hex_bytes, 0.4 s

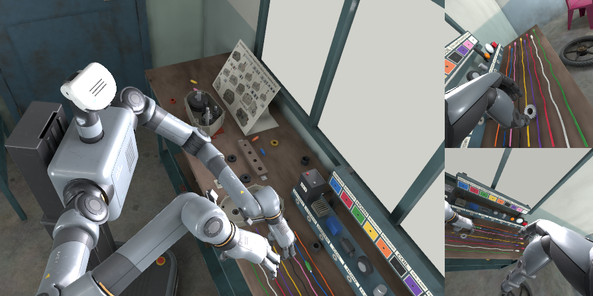R 102 854 400, 0 100 0, 100 0 -9, 96, tips 17 -13 122, 29 106 123, 6 107 125, -18 107 121. L 258 1233 615, 0 100 0, -69 1 72, 42, tips 17 -17 124, 26 -76 125, 6 -76 125, -13 -41 67. Base. Camera 1303, 4 75 66, 100 -5 0

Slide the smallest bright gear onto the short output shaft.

8008008008008008000008008008008008008008008008008008008007D57CA9078008008008EC800800800800800800800800800800800800800800800
